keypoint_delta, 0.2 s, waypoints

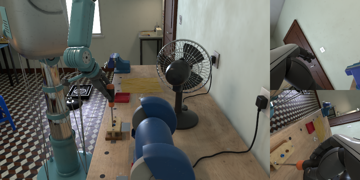R -110 367 783, 46 89 -1, -1 2 100, 22, tips 15 28 124, 21 64 125, 4 67 125. L -408 353 1714, 70 67 25, -50 71 -49, 96, tips 15 12 123, 21 -106 124, 4 -106 125. Base. Camera 577, -1 41 91, 100 2 0

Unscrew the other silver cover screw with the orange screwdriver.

R510499529473500467499500431t502520494i499487496m500494498 L500500500 B500500500
